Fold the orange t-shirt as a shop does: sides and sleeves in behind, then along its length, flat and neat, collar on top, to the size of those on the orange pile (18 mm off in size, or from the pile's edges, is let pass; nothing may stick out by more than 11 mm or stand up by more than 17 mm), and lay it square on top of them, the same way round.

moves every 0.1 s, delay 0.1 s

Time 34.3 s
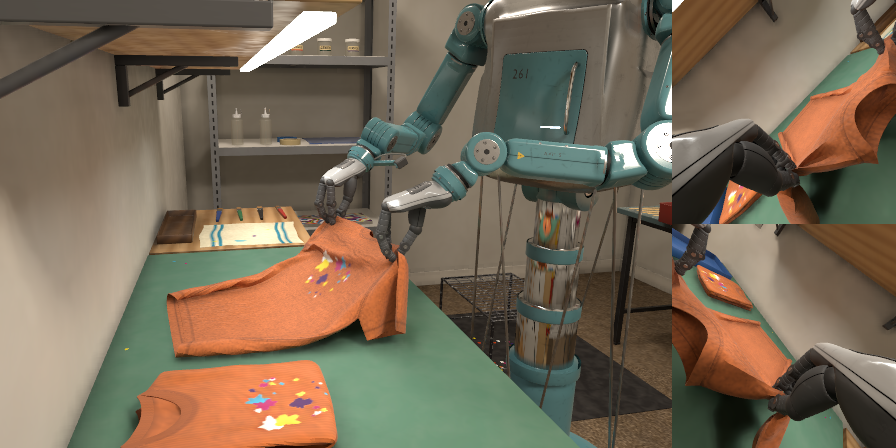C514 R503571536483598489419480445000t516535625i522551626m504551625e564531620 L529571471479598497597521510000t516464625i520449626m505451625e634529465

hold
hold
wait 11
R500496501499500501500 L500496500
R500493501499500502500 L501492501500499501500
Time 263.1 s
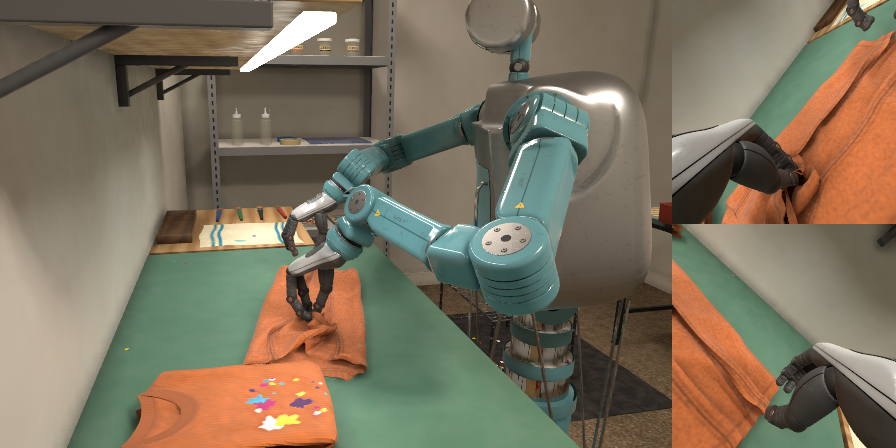C514 R488593547491600499401491489030t515524624i521569625m504569625e545546618 L493598471498600500597502478000t515462625i522451625m505453625e557555403

hold
L501499500
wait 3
L500499500
hold
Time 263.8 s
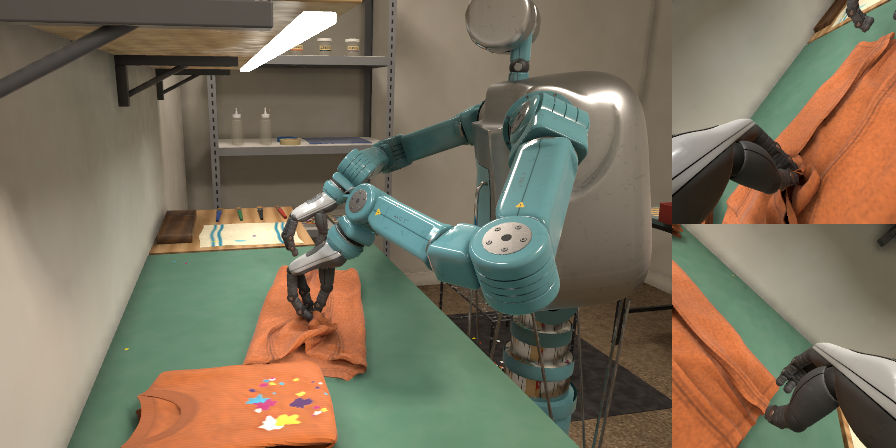C514 R488593547491600499401491489030t515524624i521569625m504569625e545546618 L493598471498600500597502478000t515462625i522451625m506452625e557554403

hold
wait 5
L502500500501500501500
L505499501501500503500
L506499501501500504500
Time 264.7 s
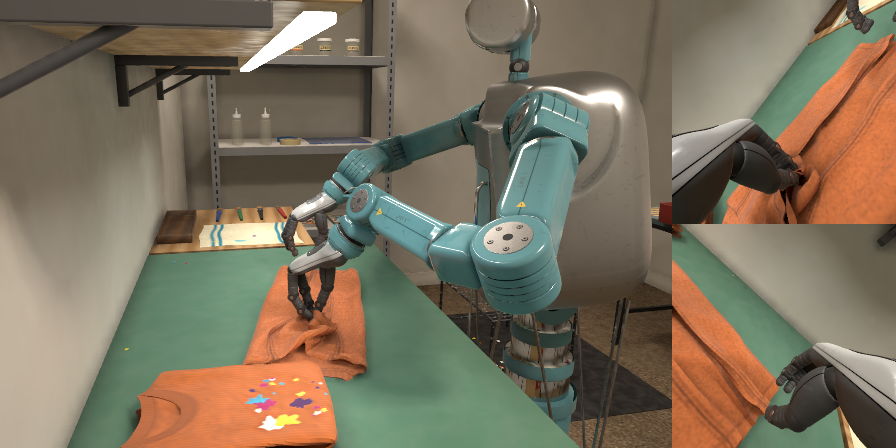C514 R488593547491600499401491489030t515524624i521569625m504569625e545546618 L493598471497600501597503478000t515462625i522451625m506452625e557554403

L507499501501500505500
L507499501501500506500
L507499501501500506500
L507500501501500505500
